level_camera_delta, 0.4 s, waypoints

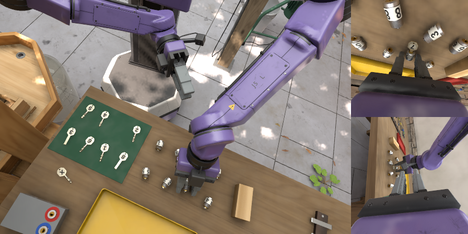R 97 457 280, 34 11 -93, 1 -99 -11, 22. L 116 570 59, -8 90 -43, 99 0 -17, 30. Camera 589, 14 90 41, 99 -15 0

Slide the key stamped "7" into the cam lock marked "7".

R500500500 L501475504500500500500
